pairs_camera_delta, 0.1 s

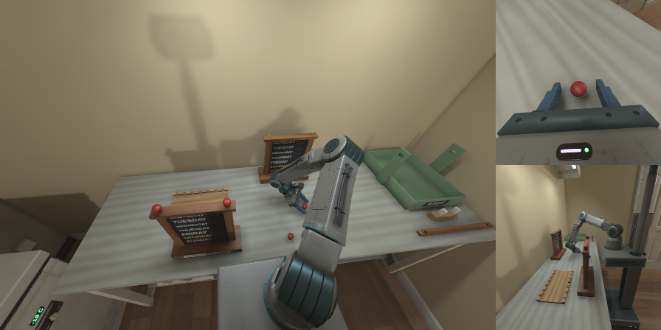R 305 220 882, 71 66 25, -39 65 -65, 63. Base. Camera 800, 0 -71 -71

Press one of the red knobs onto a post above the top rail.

position x=+0 y=+0 z=+1 rotation rx=+0.1 ry=-0.1 rz=-0.1 | base forward=+0 left=+0 turn_left=+0.0
